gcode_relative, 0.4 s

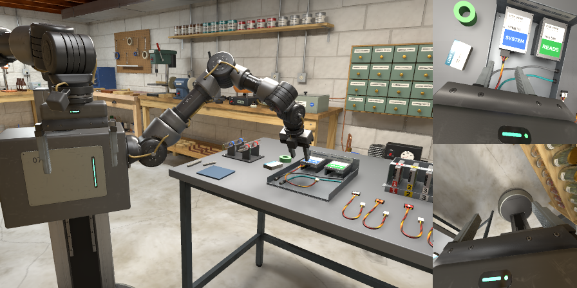R 452 67 219, 0 0 -100, 0 -100 0, 110. L 189 804 78, -23 44 -87, 89 46 0, 46. Base. Camera 1065 109 406, -90 36 -26, 37 93 1

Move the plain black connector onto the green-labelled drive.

T2 G91 G1 X-5.5 Y7.0 Z-7.8 A0.0 B0.0 C0.5 S45.8
